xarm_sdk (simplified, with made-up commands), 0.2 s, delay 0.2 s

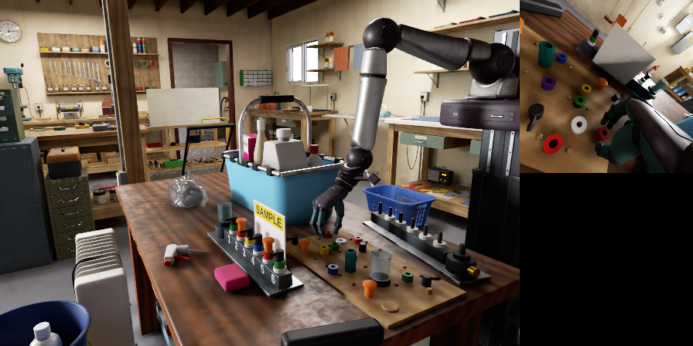R 551 -126 28, 0 0 -100, 100 -8 0, 31, tips 15 24 125, 23 69 125, 6 70 125, -10 40 66, -21 39 60. Base. Camera 1165 652 435, -44 -87 -22, -89 45 -3
arm.set_servo_cartesian([550.9, -126.0, 27.7, -179.8, 0.1, 85.1])
arm.set_gripper_position(270)
arm.move_thumb(15.3, 24.0, 124.5)
arm.move_index(23.4, 69.4, 125.5)
arm.move_middle(6.0, 69.8, 125.1)
arm.move_ring(-9.8, 40.2, 66.4)
arm.move_little(-21.3, 39.1, 59.8)
base.move(0.0, 0.0, 0.0)

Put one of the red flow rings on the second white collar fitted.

arm.set_servo_cartesian([551.7, -126.1, 26.0, -179.8, 0.1, 85.1])
arm.set_gripper_position(32)
arm.move_thumb(15.4, 33.2, 124.6)
arm.move_index(23.4, 60.3, 125.5)
arm.move_middle(6.0, 60.6, 125.1)
arm.move_ring(-9.8, 40.2, 66.5)
arm.move_little(-21.0, 39.3, 59.2)
base.move(-0.1, 0.0, 0.0)
